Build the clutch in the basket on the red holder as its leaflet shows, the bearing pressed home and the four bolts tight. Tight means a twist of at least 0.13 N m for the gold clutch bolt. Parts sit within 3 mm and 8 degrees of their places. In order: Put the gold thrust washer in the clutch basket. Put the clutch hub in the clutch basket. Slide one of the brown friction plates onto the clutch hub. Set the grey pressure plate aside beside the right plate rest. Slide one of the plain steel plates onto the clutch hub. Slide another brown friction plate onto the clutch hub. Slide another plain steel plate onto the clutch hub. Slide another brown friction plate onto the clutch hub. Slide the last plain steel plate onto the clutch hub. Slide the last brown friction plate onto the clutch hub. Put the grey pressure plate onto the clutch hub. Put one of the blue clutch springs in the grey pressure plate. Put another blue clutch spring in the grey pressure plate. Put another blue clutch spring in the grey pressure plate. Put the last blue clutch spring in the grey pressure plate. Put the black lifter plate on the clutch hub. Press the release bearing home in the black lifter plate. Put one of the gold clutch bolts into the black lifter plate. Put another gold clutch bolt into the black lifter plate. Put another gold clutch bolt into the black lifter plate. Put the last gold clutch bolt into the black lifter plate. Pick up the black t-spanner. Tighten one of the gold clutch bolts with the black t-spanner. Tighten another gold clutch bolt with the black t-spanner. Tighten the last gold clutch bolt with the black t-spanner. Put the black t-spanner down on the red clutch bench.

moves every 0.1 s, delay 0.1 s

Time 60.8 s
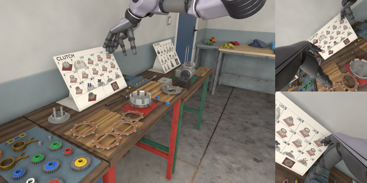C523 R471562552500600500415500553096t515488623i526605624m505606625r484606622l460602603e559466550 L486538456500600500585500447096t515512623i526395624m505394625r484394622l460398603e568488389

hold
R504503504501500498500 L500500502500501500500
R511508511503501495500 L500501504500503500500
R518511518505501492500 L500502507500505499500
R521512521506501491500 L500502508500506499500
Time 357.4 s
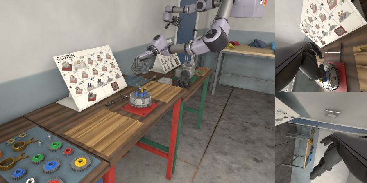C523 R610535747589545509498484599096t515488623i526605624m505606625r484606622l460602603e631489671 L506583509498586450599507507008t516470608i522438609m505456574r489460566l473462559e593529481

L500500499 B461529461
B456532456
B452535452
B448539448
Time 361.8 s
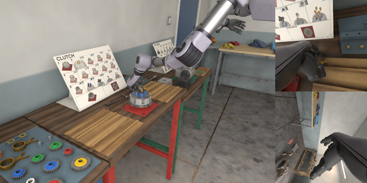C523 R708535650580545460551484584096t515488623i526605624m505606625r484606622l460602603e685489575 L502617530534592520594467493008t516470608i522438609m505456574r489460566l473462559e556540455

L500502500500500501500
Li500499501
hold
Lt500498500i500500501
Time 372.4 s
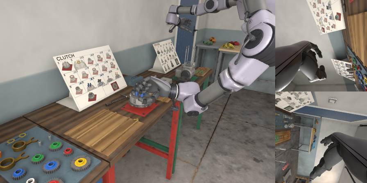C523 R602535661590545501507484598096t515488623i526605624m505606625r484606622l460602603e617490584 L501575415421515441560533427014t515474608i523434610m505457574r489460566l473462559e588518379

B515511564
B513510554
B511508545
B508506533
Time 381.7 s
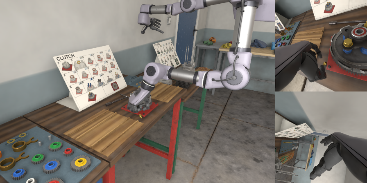C523 R546535645586545525481484597096t515488623i526605624m505606625r484606622l460602603e580489574 L506612455523597507596476514013t515473609i523434609m505457575r489460566l473462559e593553420

L500507501
L501514501
L502515501499501500500
L501512501
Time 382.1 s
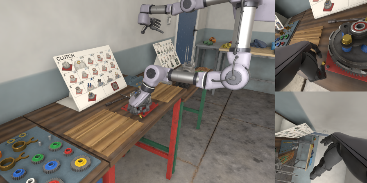C523 R546535645586545525481484597096t515488623i526605624m505606625r484606622l460602603e580489574 L506616455523597507596476513013t515473609i523434609m505457575r489460566l473462559e594554422

L500507501
L500504500
L500502500
hold
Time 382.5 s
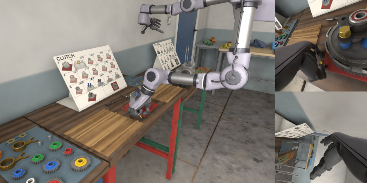C523 R546535645586545525481484597096t515488623i526605624m505606625r484606622l460602603e580489574 L507619455523597506596476513013t515473609i523434609m505457575r489460566l473462559e594554423

hold
Lt500497500i500501500
Lt500494500i499505500
hold
Li499505500
Li499505500
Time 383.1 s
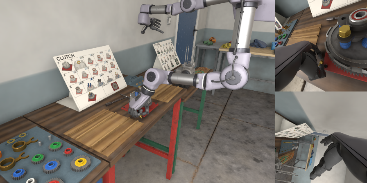C523 R546535645586545525481484597096t515488623i526605624m505606625r484606622l460602603e580489574 L507619455523597506596476513007t515469608i522437609m505457575r489460566l473462559e594554423

Li499505500
Lt500498500i499505500
Lt500497500i499505500
Lt500496500i500505500
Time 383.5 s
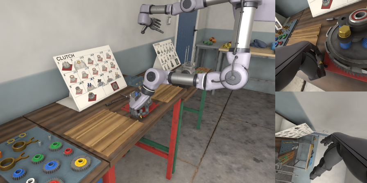C523 R546535645586545525481484597096t515488623i526605624m505606625r484606622l460602603e580489574 L507619455523597506596476513002t515467608i522443610m505457575r489460566l473462559e594554423

Lt500500499i500501500
Lt501498499i500502498m500500499r500500499
Lt501495497i500504496m500500497r500500497l500500497
Lt501494497i500505496
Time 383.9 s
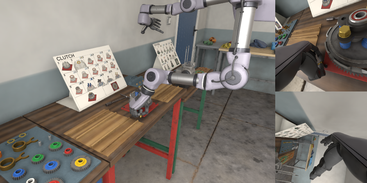C523 R546535645586545525481484597096t515488623i526605624m505606625r484606622l460602603e580490574 L507619455523597506596476513000t515467608i521446610m505457574r489460566l473462559e594554423

Lt501494498m500500497r500500497
Lt501493498i499506497m500500497r500500497l500500498
Lm500500497l500500498
Lm500500497r500500497l500500498
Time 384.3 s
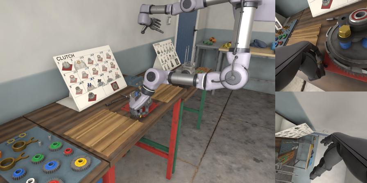C523 R546535645586545525481484597096t515488623i526605624m505606625r484606622l460602603e580489574 L507619455523597506596476513000t515466608i522446609m505457570r489460562l473462556e594554423

L500500500
L500496500i500507496m500500497r500499497l500499498
L500490500
L500481500m500500497r500499498l500499498
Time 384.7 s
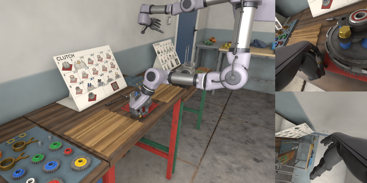C523 R546535645586545525481484597096t515488623i526605624m505606625r484606622l460602603e580489574 L507618455523597506596476513000t515466608i521446609m505457567r488459558l473462554e594554423

L499475500
L496474499501505501500
L493478498503511501500t502493497m500499498r500498499l500499499
L489486497504516502500
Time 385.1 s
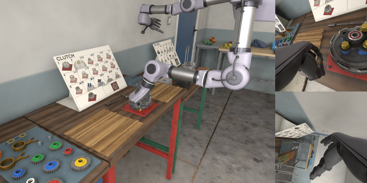C523 R546535645586545525481484597096t515488623i526605624m505606625r484606622l460602603e580489574 L506609455522597506597477510000t515466608i521446609m505457564r488458556l472461552e593553420

L487496497504518502500
L487500497505519502500
L487501497505519502500
L487501497505518501500
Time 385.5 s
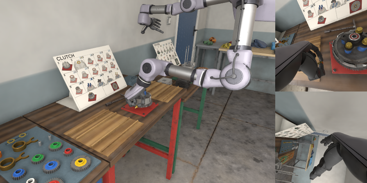C523 R546535645586545525481484597096t515488623i526605624m505606625r484606622l460602603e580489574 L501606454521598506597480484000t515466608i521446609m505456563r488457556l472460551e587550410

L487501497505518501500
L486500497505518501500
L487500497505519500500
L487501497505519500500
